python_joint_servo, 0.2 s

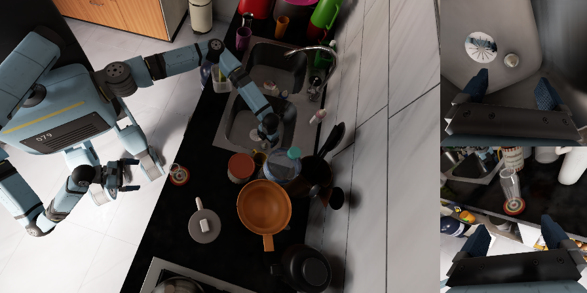R joints 48 2 -60 119 -143 70 18, 418 181 1029, 28 84 -47, 95 -32 0, 94. L joints 90 88 -106 79 -92 69 92, 472 803 852, 7 10 -99, 98 17 9, 87. Torso joints 221. Camera 768 356 1871, -33 19 -92, 47 88 1
right.servo_j([0.846, 0.034, -1.046, 2.070, -2.493, 1.221, 0.320])
right.gripper.move(0.094)
left.servo_j([1.563, 1.540, -1.843, 1.383, -1.605, 1.207, 1.608])
left.gripper.move(0.087)
torso.move(0.221)

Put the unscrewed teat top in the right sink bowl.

left.servo_j([1.601, 1.613, -1.773, 1.507, -1.738, 1.231, 1.684])
left.gripper.move(0.089)
